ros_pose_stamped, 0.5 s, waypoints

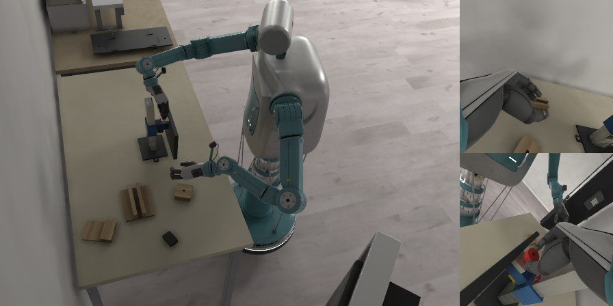R 506 -74 217, -7 14 -99, -43 89 16, 13, tips 15 26 124, 15 66 125, 6 43 72. L 448 237 222, 48 -67 -57, -81 -58 0, 30, tips 16 -24 124, 21 -70 125, 4 -69 125. Base. Camera 465 1312 1596, -13 -63 -76, -99 10 9
right_pose: {position: {x: 0.5062, y: -0.0743, z: 0.2174}, orientation: {x: 0.225, y: -0.971, z: -0.076, w: 0.018}}
right_gripper: {position: 0.0133}
right_thumb: {thumb_x: 0.0147, thumb_y: 0.0263, thumb_z: 0.1243}
right_index: {index_x: 0.0152, index_y: 0.0658, index_z: 0.1255}
right_middle: {middle_x: 0.0065, middle_y: 0.0434, middle_z: 0.0720}
left_pose: {position: {x: 0.4483, y: 0.2367, z: 0.2223}, orientation: {x: 0.788, y: -0.405, z: 0.413, w: 0.212}}
left_gripper: {position: 0.0304}
left_thumb: {thumb_x: 0.0157, thumb_y: -0.0241, thumb_z: 0.1242}
left_index: {index_x: 0.0214, index_y: -0.0696, index_z: 0.1255}
left_middle: {middle_x: 0.0045, middle_y: -0.0694, middle_z: 0.1251}
base: {forward: 0.0000, left: 0.0000, turn_left: 0.000}

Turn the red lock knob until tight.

right_pose: {position: {x: 0.5053, y: -0.0758, z: 0.2160}, orientation: {x: -0.200, y: -0.977, z: -0.075, w: -0.016}}
right_gripper: {position: 0.0001}
right_thumb: {thumb_x: 0.0173, thumb_y: 0.0411, thumb_z: 0.1202}
right_index: {index_x: 0.0179, index_y: 0.0483, index_z: 0.1203}
right_middle: {middle_x: 0.0065, middle_y: 0.0435, middle_z: 0.0663}
left_pose: {position: {x: 0.4483, y: 0.2362, z: 0.2224}, orientation: {x: 0.788, y: -0.405, z: 0.413, w: 0.211}}
left_thumb: {thumb_x: 0.0156, thumb_y: -0.0242, thumb_z: 0.1242}
left_index: {index_x: 0.0221, index_y: -0.0694, index_z: 0.1255}
left_middle: {middle_x: 0.0045, middle_y: -0.0696, middle_z: 0.1250}
